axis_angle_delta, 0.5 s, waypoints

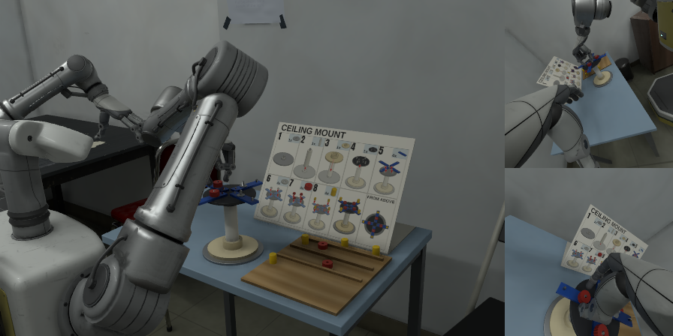R 557 78 189, 0 -1 -100, 97 -26 0, 17, tips 15 27 134, 17 75 135, 7 46 78, -11 43 71. L 509 448 235, 0 -1 -100, -36 93 0, 104, tips 6 35 118, 25 -136 118, 7 -137 118, -12 -138 114. Base. Camera -252 -830 611, 68 66 -31, 68 -73 -5

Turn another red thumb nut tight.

right position: 0.0 -0.1 -0.6; rotation: 0.01 0.00 1.00 46.1; gripper: 1.7; thumb: 0.0 0.0 0.0; index: 0.0 -0.1 0.0; middle: 0.0 0.1 0.2; ring: 0.0 0.0 0.0
left position: 0.0 0.0 0.0; rotation: 0.97 0.23 -0.02 0.1; thumb: 0.0 0.0 0.0; middle: 0.0 0.0 0.0; ring: 0.0 0.0 0.0
base: 0.0 0.0 0.0
